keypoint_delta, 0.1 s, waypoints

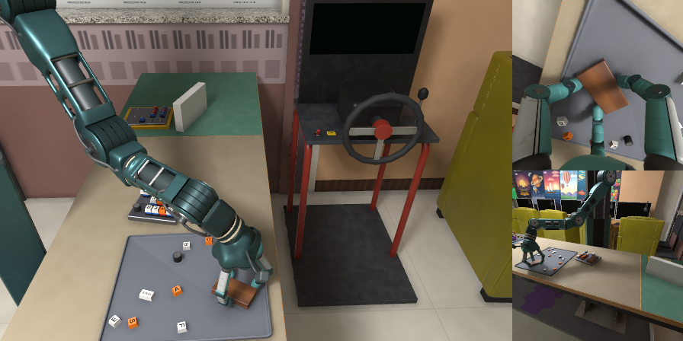R -33 673 520, -1 100 0, -100 -1 -4, 56, tips 0 -35 151, 36 21 152, -29 16 151. Base. Camera 1495, 0 58 81, 100 -1 0

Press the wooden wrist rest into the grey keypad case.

R500491500486500499514500500t500503499i490494498m505497498 B501500500
